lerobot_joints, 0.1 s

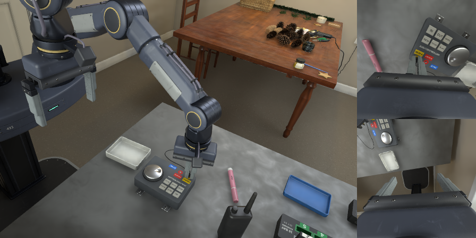R joints -35 29 -7 90 -15 72 34, 443 -51 291, 0 0 -100, 0 -100 0, 110. L joints -9 73 -17 46 -5 63 121, 659 160 48, 0 1 -100, -91 -42 0, 5. Torso joints 512. Camera 844 -297 617, -38 69 -61, 82 56 12
{"right_j1.pos": -34.5, "right_j2.pos": 28.7, "right_j3.pos": -7.1, "right_j4.pos": 89.9, "right_j5.pos": -15.0, "right_j6.pos": 71.8, "right_j7.pos": 34.0, "right_grip.pos": 100, "left_j1.pos": -9.2, "left_j2.pos": 73.0, "left_j3.pos": -16.6, "left_j4.pos": 46.1, "left_j5.pos": -5.4, "left_j6.pos": 63.1, "left_j7.pos": 121.0, "left_grip.pos": 4, "t1.pos": 511.9}

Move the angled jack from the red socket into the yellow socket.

{"right_j1.pos": -34.5, "right_j2.pos": 28.8, "right_j3.pos": -7.2, "right_j4.pos": 89.9, "right_j5.pos": -15.0, "right_j6.pos": 71.8, "right_j7.pos": 34.0, "right_grip.pos": 100, "left_j1.pos": -9.0, "left_j2.pos": 72.8, "left_j3.pos": -16.3, "left_j4.pos": 46.3, "left_j5.pos": -5.3, "left_j6.pos": 62.8, "left_j7.pos": 120.4, "left_grip.pos": 27, "t1.pos": 512.1}
